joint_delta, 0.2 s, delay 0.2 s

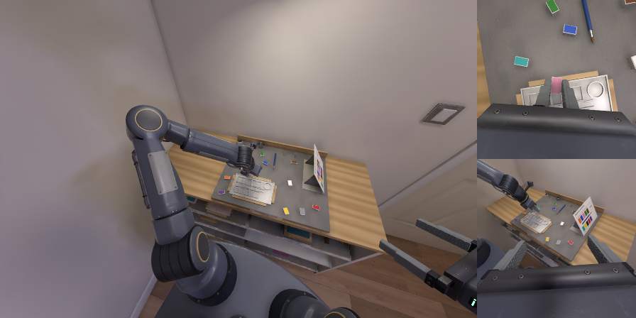R joints 16 -31 -18 126 36 69 84, 291 -250 347, 59 64 -50, 73 -68 0, 110. L joints 33 42 47 117 87 -44 69, 498 179 82, 44 -4 -90, -9 -100 0, 18. Torso joints 504. Base. Camera 42 34 715, 60 28 -75, 43 -90 0

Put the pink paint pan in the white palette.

L462520476556414432742495 B500500500
